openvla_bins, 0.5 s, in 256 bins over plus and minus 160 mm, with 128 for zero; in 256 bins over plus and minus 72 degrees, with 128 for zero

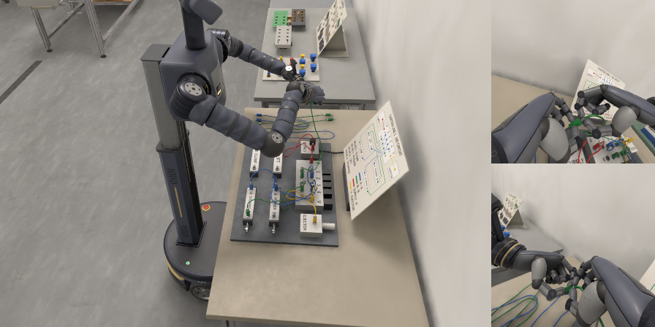R 298 -276 1858, 7 38 92, 89 -44 11, 0, tips 18 37 105, 19 56 107, 7 45 64, -10 42 56, -22 42 51. L 297 -267 1870, -7 88 -48, -100 -3 8, 2, tips 19 -34 107, 19 -58 108, 6 -45 63, -10 -43 56, -22 -42 51. Base. Camera 1250, -4 -75 -66

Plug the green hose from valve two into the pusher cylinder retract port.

128 128 128 128 128 128 0 128 128 128 128 128 128 128 128 128 128 128 128 128 128 128 128 128 128 128 128 128 30 128 133 128 127 121 128 128 129 132 128 129 131 128 128 130 128 128 128
